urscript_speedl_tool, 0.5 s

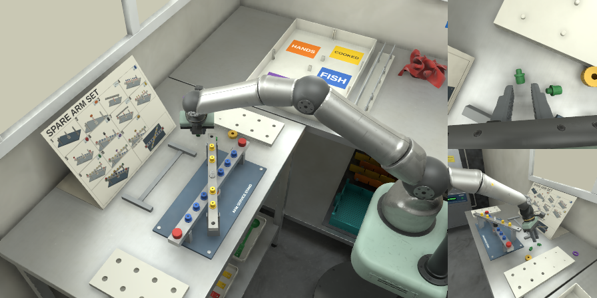R -84 1049 1068, -1 91 41, 100 0 2, 25. Camera 1089, 0 73 68, 100 0 0

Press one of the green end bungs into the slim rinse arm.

speedl(in_tool([0.000, -0.006, 0.066, 0.07, 0.00, -0.15]), a=5)
rq_move(197)
